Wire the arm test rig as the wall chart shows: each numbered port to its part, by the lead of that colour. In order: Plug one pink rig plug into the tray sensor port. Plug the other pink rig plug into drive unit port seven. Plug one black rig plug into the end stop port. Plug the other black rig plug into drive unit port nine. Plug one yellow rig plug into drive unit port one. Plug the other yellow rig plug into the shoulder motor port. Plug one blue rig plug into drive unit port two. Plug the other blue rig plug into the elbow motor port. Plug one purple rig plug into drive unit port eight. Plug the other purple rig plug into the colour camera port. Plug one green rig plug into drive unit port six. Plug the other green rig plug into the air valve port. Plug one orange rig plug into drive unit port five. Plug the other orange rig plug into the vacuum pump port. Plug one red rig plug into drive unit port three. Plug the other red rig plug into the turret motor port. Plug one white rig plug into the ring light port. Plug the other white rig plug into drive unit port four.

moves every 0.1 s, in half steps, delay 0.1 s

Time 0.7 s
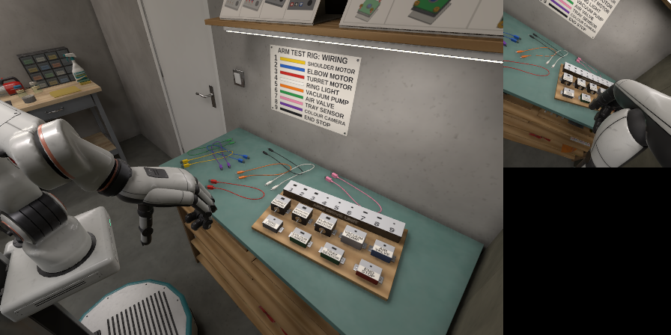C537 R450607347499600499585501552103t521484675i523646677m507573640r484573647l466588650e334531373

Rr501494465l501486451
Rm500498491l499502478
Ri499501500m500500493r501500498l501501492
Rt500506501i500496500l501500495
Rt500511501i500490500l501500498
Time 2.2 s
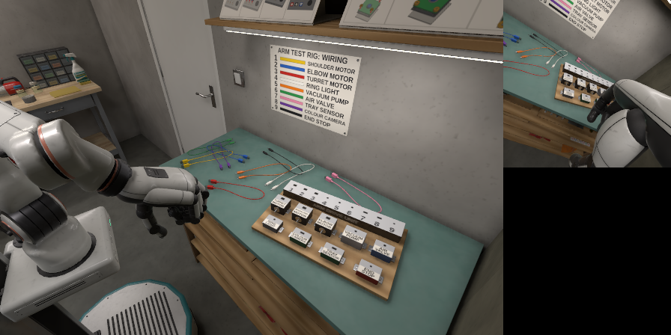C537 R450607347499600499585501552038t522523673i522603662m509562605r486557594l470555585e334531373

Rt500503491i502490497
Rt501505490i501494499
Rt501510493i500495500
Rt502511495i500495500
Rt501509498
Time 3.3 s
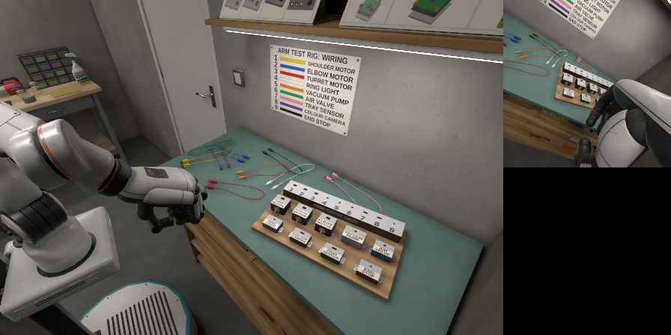C537 R450607347499600499585501552011t524543655i525589657m509562605r486557594l470555585e334531373

Rt500502500i500499500m500500501r500501500l501500500
Rt500503499i500497499m500500499r500500499l500500499
Rt500500501i500502501m500500501r500500501l500500501
hold
Rl501500500
hold
B504498500
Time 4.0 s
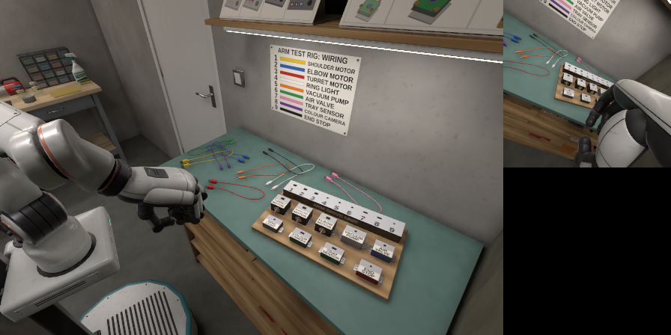C537 R450607347499600499585501552008t525545655i525588657m509561605r486557594l470555585e334531373

B513493500
R503500501 B526487500
B538481500
B546477500
B551474500
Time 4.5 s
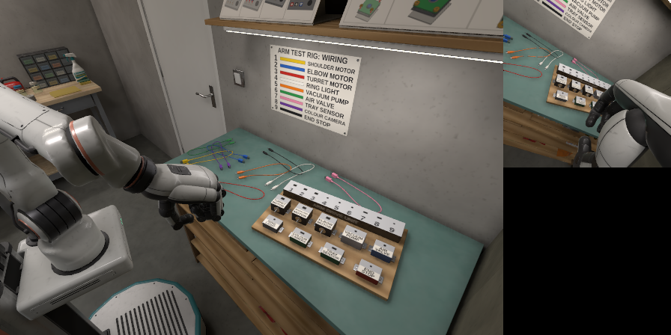C537 R464607348500600499585500552008t525545655i525588657m509561605r486557594l470555585e345531374

B552473500
B550474500
B545477500
B536482500
B524488500
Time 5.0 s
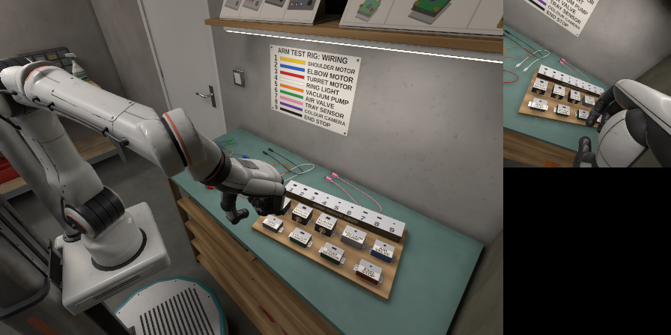C537 R495607351499600499585501552008t525545655i525588657m509561605r486557594l470555585e376531376

B511495500
hold
hold
hold
hold
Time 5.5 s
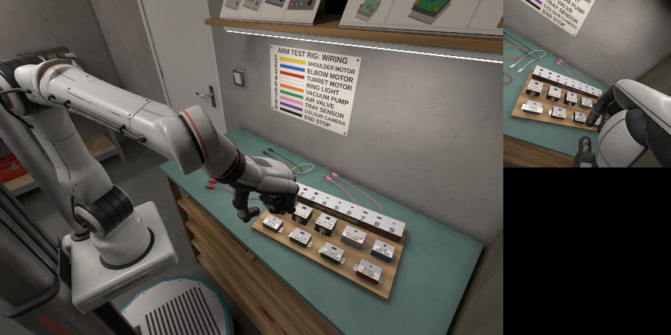C537 R499607351499600499585501552008t525545655i525588657m509561605r486557594l470555585e383531377

R500502500
R498512501e500514500
R498526501e500528500
R500532500e500534500
R500522500e500526500
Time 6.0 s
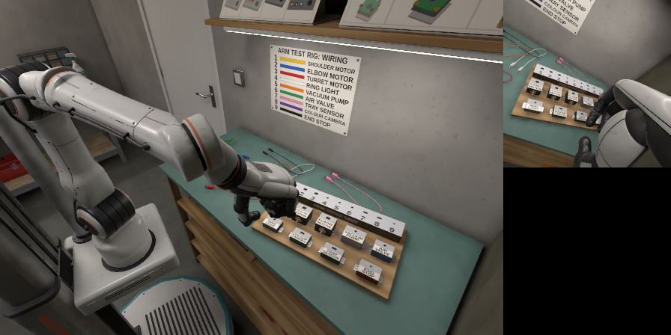C537 R499611351499600499585501552008t525545655i525588657m509561605r486557594l470555585e383534377

hold
hold
hold
hold
R515500508502500499500
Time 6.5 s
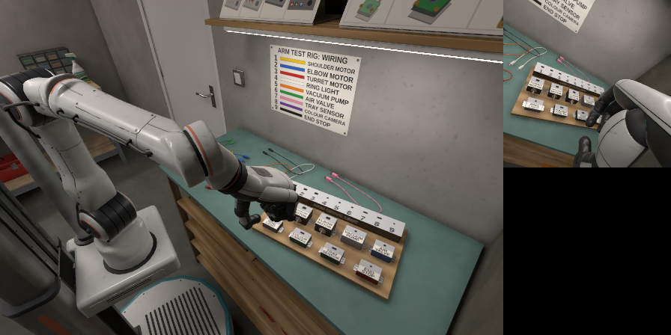C537 R499613351499600499585501552008t525545655i525588657m509561605r486557594l470555585e383538377

R535500516504500500500
R554500522505498502500
R567500526509498500500
R585502533511498499500
R598506541513498500500
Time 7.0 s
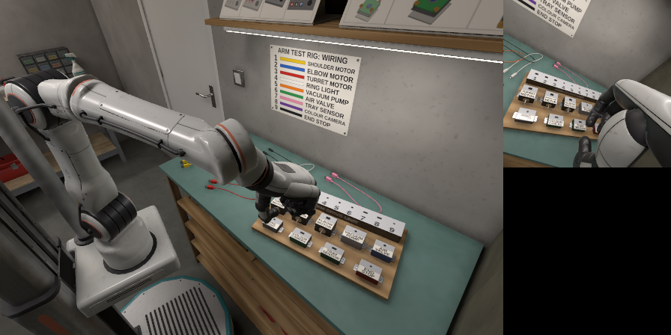C537 R513613357498600505585499553008t525545655i525588657m509561605r486557594l470555585e392538372

R604512552514498502500
R606518560515498499500
R602522566515498499500
R595528570515498499500
R592532576516498501500
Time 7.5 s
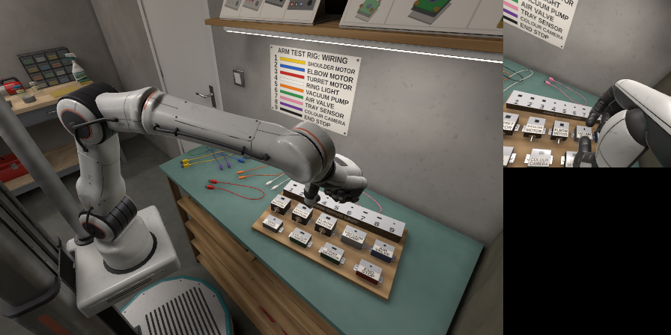C537 R541618373494598517583495555008t525545655i525588657m509561605r486557594l470555585e418544366

R587536581516498501500
R580540585515498499500
R572544587513500500500
R565548590514500502500
R561552595515498503500
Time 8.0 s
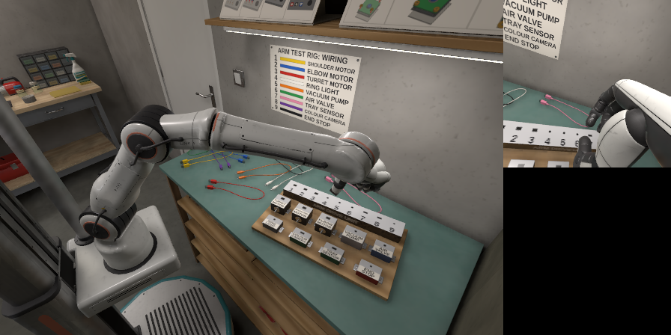C537 R563629396489595529582492556008t525545655i525588657m509561605r486557594l470555585e442558367

R553556598515498503500
R546558598514500502500
R537560602513500504500
R530560602513498504500
R525562600513498504500
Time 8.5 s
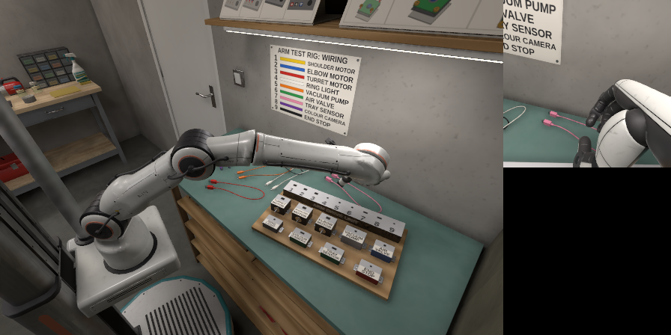C537 R576645424481590540581491558008t525545655i525588657m509561605r486557594l470555585e460578374

R518562596512498505500
R511556582511500503500
R504554568510500502500
R502552544
R501548524504502500500
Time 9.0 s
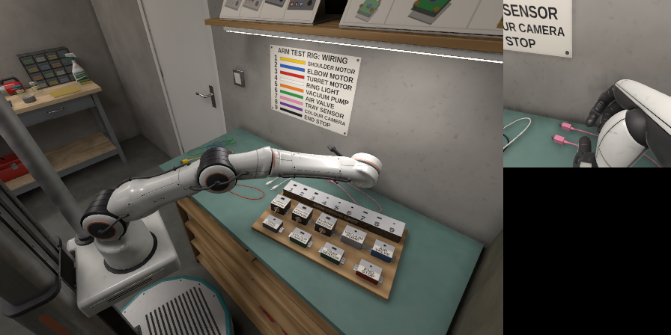C537 R579662447475585547580491560008t525545655i525588657m509561605r486557594l470555585e469597383

R500538509
R499528503
R498512501
hold
hold
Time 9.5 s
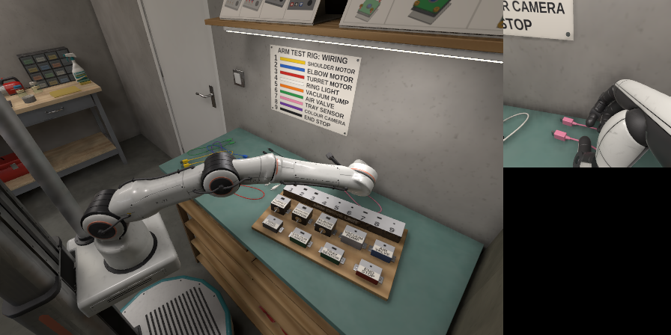C537 R580670449476584548580490559008t525545655i525588657m509561605r486557594l470555585e470602384

hold
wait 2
R496496500
hold
R496496500
hold
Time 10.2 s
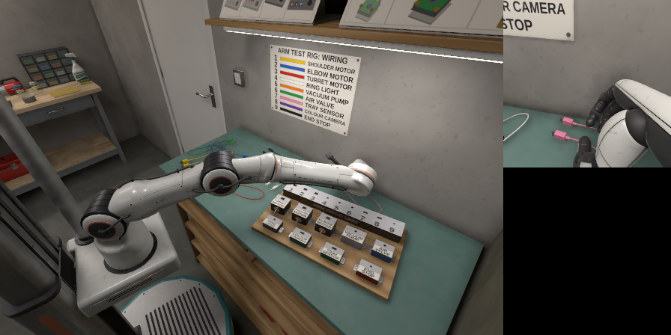C537 R580670449476584548580489559008t525545655i525588657m509561605r486557594l470555585e470601384

hold
R493508504t500501500
R489520510t500504499i500497499m500500499r500500499l500500499
R489526513t500502500i500498500m500501500l500501500
R489526513500498500500t500503499i500496499m500500499r500500499l500500499
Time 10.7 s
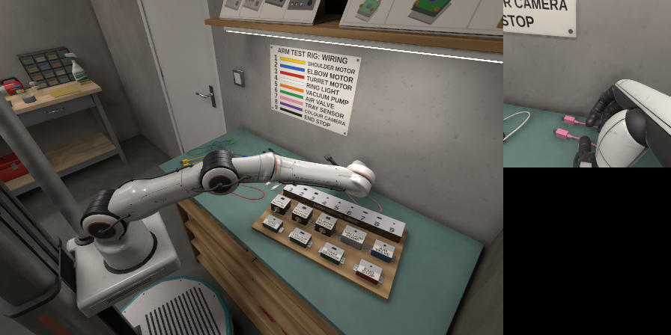C537 R578672450476584548580490559007t525546655i525588657m509561605r486557594l470555584e470600384

R489520510t501506497i501494497m500500496r500500496l500500496
R492516506t500499500i499500500m500500501r500500501l500500501
R494510505i499502501
R491506509t499496502
R489502513
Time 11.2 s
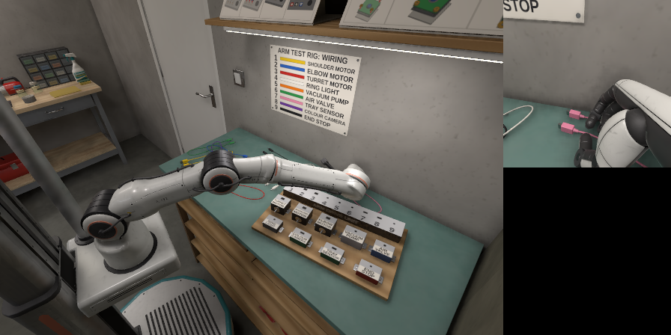C537 R576678453475584548580490559004t525548654i525585656m509561604r486557593l470556584e470601386

R487500514
R486500516
R483500520
R483498520
R484498517
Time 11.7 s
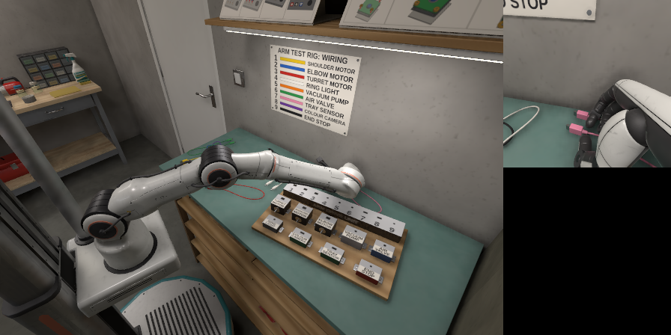C537 R573679457475584548580490559006t524547655i525586657m509562605r486557594l469556585e469597388

R489498510
hold
hold
Rt500504500i500497500
Rt500507500i501495500
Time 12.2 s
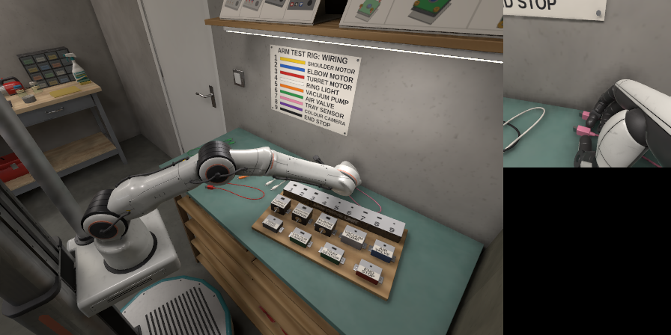C537 R571679459475584548580489559006t524547655i525586657m509562605r486557594l469556585e468595389

Rt500506500
Ri501495500
Rt500501498i500497498r500500499l501500499
Rt501509495i501489494m500500496r500500496l501500497
Rt502517491i503483490m500499495l501500496
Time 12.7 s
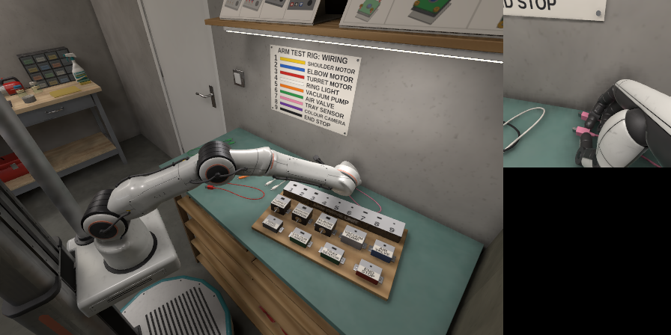C537 R572679459475584548580489559000t524552654i526582656m509562605r486557594l470556585e468595389

Rt503519490i504482489r500500496
Rt503519490i504481489m500500495r500500496l501501496
Rm500500495r500500496
Rt502515493i503484492r500500496l501501497
Rt501511495i502488494m500500496r500501496l500501497
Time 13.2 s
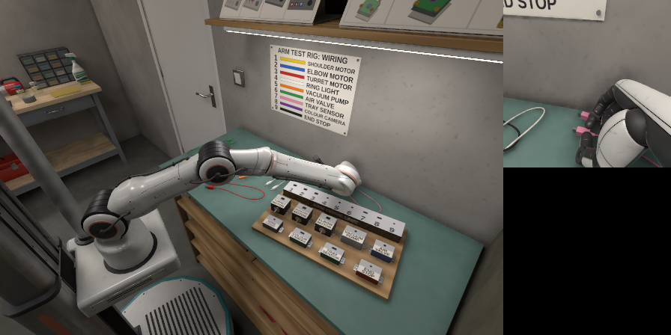C537 R571679459475584548580489559000t525553654i526581656m509561597r486557587l470557579e468595389

Rt501508497i501491496m500500496r500501496l500501497
R498490501m500500496r500501496l500501497
R498484501m500501496r499501496l500501497
R497476499
R497470499m500502498r499502498l500501498
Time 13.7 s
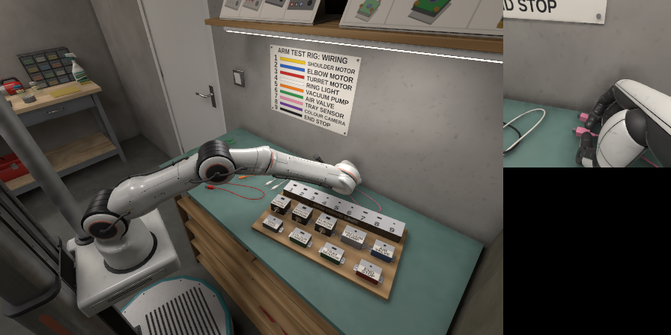C537 R571677460475584548580490559000t524553654i526581657m509562591r486558581l469559574e467595389

R497468499
R497472499
R497482499m500501499r500502499
hold
hold
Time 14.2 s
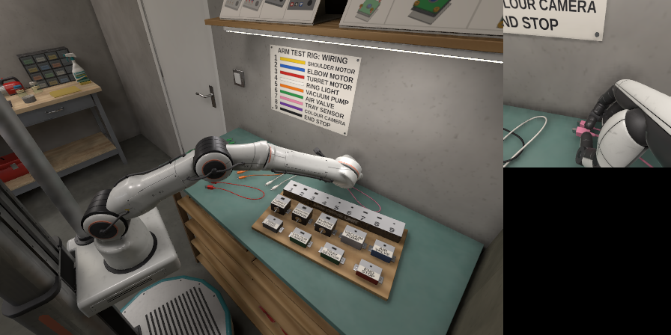C537 R571671459475584548580490559000t524553654i526581657m509564589r486560579l469559572e466592388

hold
R504490491505506504500
R509482482507514510500
R514474470512522514500
R516468465516528519500t502509496i502490495
R520462456521534523500t502511495i502488494
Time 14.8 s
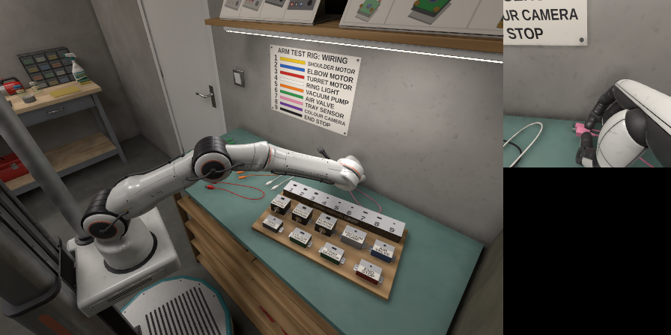C537 R573668456475580555586492551000t524553654i526581657m509564589r486561579l469559572e466590386

R524456451525538527500t502513494i503486492
R527452443527540531500t502515493i503485491
R527450443530542532500t503517491i504483489
R525450444533542533500t503519490i504481488
R525450444534542532500
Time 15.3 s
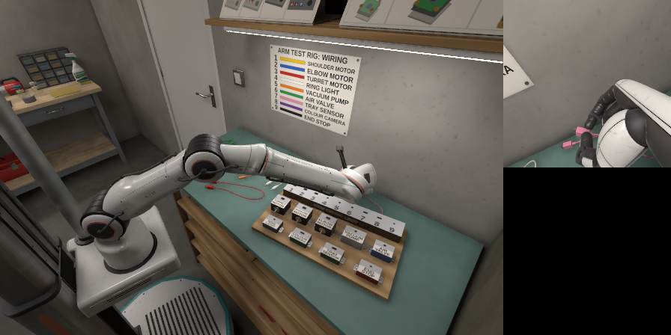C537 R581655444481557580598509516000t525553654i528581657m509564589r486561579l469559572e463584379

R524450442534540532500t502520490i499480488
R523450445534538532500
R525448444538538530500
R524448447537538528500
R524448447539536527500
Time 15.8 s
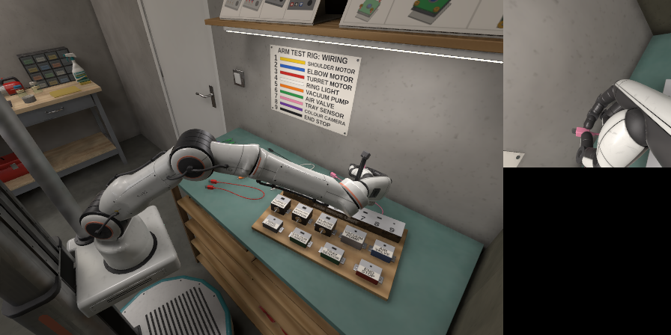C537 R590639429504522597591539487000t524554654i527581657m509564589r486561579l469559572e459577373

R524446447542536528500
R522448448543534527500
R524442447545534526500
R524444447547532525500
R526442450548530523500
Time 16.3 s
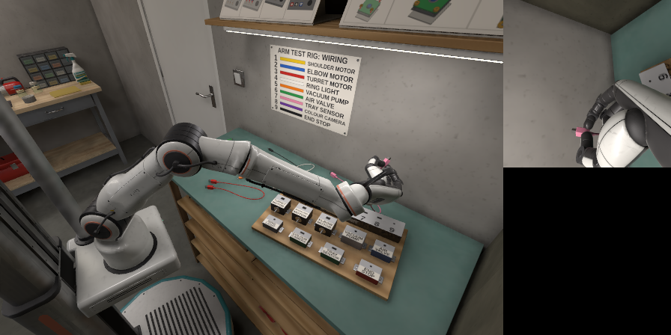C537 R599623414536489592570569481000t524554654i527581657m509564589r486561579l469559572e454571370

R526444450550530522500
R528440449551530521500
R528440449552528518500
R526440450554526517500t505519490
R514454454555524519500
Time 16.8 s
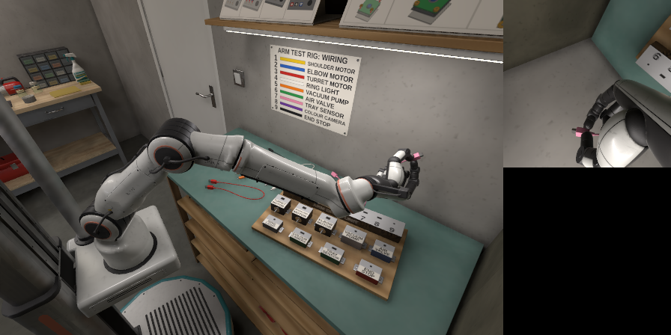C537 R609606399565460565551586502000t524554654i527581657m509564589r486561579l469559572e451567369

R498470461554522522500
R474498471554520526500t503520489
R451522480552518531500
R440536484551518532500
R434538482550518531500
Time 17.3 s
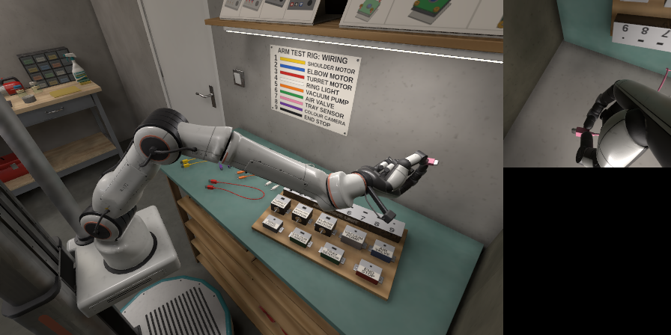C537 R607602387585455526534586538000t524554654i528581657m509564589r486561579l469559572e445560370

R435540484550520531500
R435540484549520529500
R434542485551522528500
R434542482551524528500
R436542481551524525500
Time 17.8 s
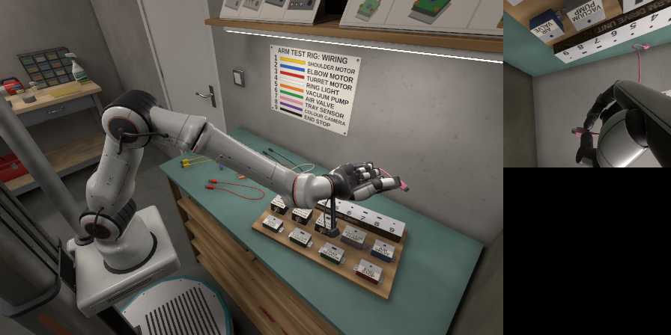C537 R590615379597478491522567571000t524554654i528581657m509564589r486561579l469559572e431550372

R438542480551524525500
R437540479550526523500
R439538478552528522500
R439540478551530521500
R441540477549530520500
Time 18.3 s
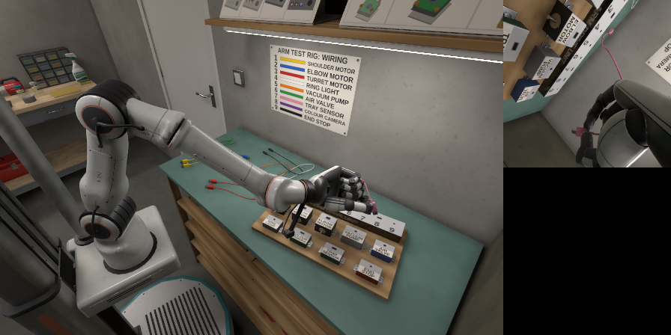C537 R573628372593513464530532590000t524554654i528581657m509564589r486561579l469559572e421545372

R442540476548530518500
R445538477548530518500
R453540479541528515500
R462546484531522511500
R476552488520514508500
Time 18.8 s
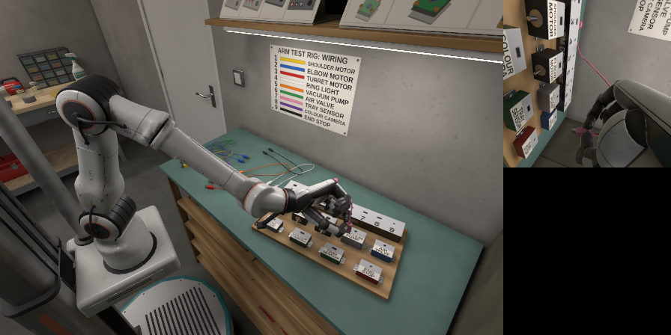C537 R557642366576546454553498585000t524554654i528581657m509564589r486561579l469559572e414542372

R487552493508508503500
R496542497
R498530501
R498514501t503519491i502481489
Rt502514493i501485492m500500499r499501499l500501499
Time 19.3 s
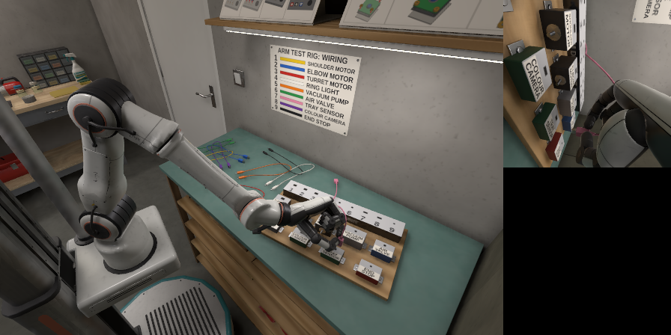C537 R554654364571553453559492580000t524554654i528581657m509564589r486561579l469559572e420544372

R497498499501500502500t501510495i500489494m500501498r499502498
Rt502509496i501489495m500500499r500501499
hold
Rm500500501l501499501
hold
